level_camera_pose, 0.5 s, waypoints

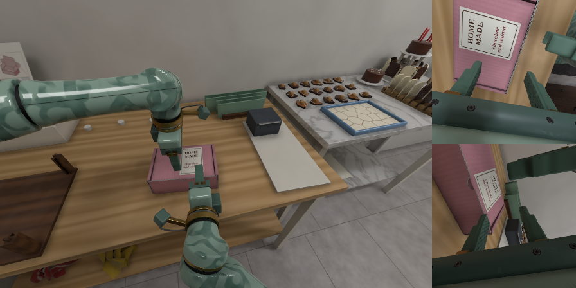R -44 396 283, -11 21 97, -3 -98 21, 50. L -111 366 336, -1 100 8, 12 8 -99, 70. Base. Head -8 44. Camera 1319, 0 69 72, 100 0 0
R489599321489521597497402521050 L472591334499600508512508401070 B500500500 E500500

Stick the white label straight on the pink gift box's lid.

R503590322489521597497402520050 L458579329499600508512508401070
